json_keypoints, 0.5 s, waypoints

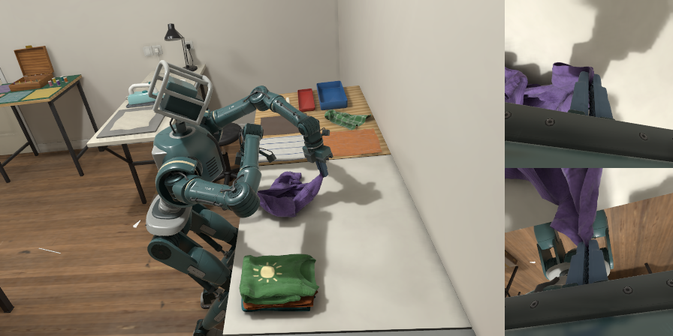R 254 -125 155, -30 0 -95, -1 -100 0, 3. L 556 -45 112, 21 -1 -98, 63 -77 14, 4. Base. Camera 472 -1349 950, -12 85 -51, 99 6 -14
{"right": {"points": [289.7, -125.9, 269.6, 254.0, -113.8, 155.1, 253.9, -137.1, 155.0]}, "left": {"points": [530.3, -43.9, 228.7, 563.4, -53.7, 113.2, 548.4, -35.4, 109.8]}, "base": [0.0, 0.0, 0.000]}

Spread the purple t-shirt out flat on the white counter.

{"right": {"points": [288.2, -81.4, 315.2, 253.7, -64.3, 200.8, 253.5, -89.7, 199.9]}, "left": {"points": [546.9, -20.6, 281.5, 597.5, -30.0, 172.6, 590.0, -11.8, 169.4]}, "base": [0.0, 0.2, 0.000]}
